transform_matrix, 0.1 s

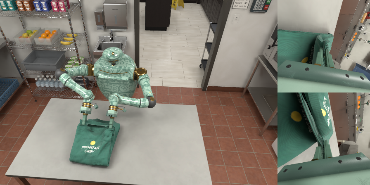R 638 -110 158, 77 0 -64, 64 -1 77, 6. L 636 97 154, 76 0 -64, 64 -1 76, 7. Base. Camera 1504 451 1297, -74 -12 -66, -16 99 0
right matrix: 0.007 0.643 0.765 0.638 1.000 -0.007 -0.003 -0.110 0.004 0.765 -0.644 0.158; gripper: 0.006
left matrix: 0.001 0.645 0.764 0.636 1.000 -0.006 0.004 0.097 0.007 0.764 -0.645 0.154; gripper: 0.007
base: 0.000 0.000 0.000

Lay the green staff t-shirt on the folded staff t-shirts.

right matrix: 0.007 0.665 0.747 0.620 1.000 -0.006 -0.003 -0.111 0.002 0.747 -0.665 0.141; gripper: 0.004
left matrix: 0.002 0.660 0.751 0.620 1.000 -0.008 0.005 0.096 0.009 0.751 -0.660 0.138; gripper: 0.005
